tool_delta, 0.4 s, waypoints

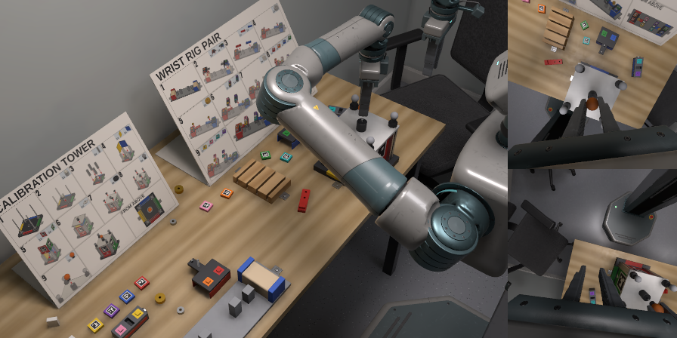R 463 1018 1380, 0 100 0, -53 0 -85, 32. L 267 1052 1255, 0 100 0, 15 0 99, 27. Base. Camera 1275, -2 71 70, 100 3 0

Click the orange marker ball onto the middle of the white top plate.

R500499500 L499500506500500500473 B500500500
